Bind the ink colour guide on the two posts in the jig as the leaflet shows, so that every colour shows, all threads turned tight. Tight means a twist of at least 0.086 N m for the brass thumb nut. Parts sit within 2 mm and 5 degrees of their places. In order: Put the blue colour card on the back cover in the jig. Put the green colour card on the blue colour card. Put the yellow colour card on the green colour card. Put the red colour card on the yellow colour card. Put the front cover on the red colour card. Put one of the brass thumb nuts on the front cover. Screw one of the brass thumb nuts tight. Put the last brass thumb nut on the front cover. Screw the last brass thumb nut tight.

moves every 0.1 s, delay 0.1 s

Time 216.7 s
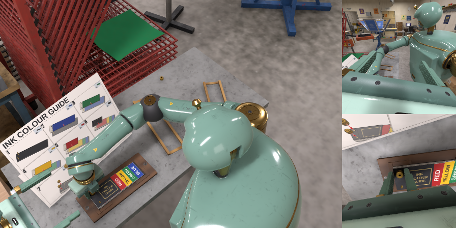C553 R431793379500600500559500581027e485725426 L438690336574508567564523427110e439727256

R500499499500447500500
R501500500500447500500
R500499500500446500500
R500499500500446501500
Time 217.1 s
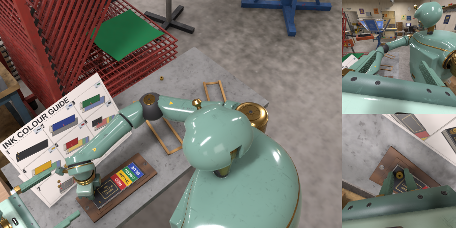C553 R431793379500600500485500599027e485723426 L439690336574508567564523427110e439727256

R501499499500447500500
R501499500500448500500
R500499500500446500500
R500499500500447500500
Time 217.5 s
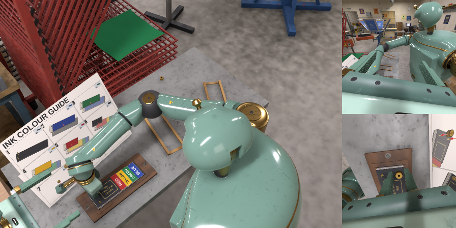C553 R431793379500600500418500558027e484719425 L439690336574508567564523427110e439727256

R500499499500447500500
R501499500500447500500
R501499500500446500500
R500499500500446500500
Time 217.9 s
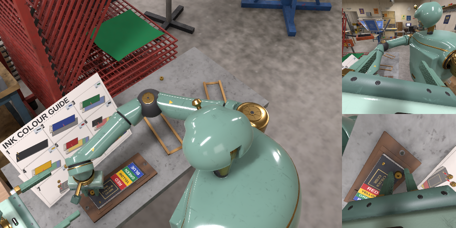C553 R431793379500600500402500482027e484717424 L439690336574508567564523427110e439727256

R500499500500447500500
R500500500500447500500
R501500500500449500500
R501499500500457500500
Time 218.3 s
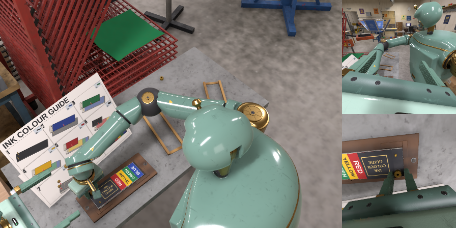C553 R431793379500600500444500417027e484715424 L439690336574508567564523427110e439727256

R501499500500468500473
R500499500500481500500
hold
R500500499500498500500
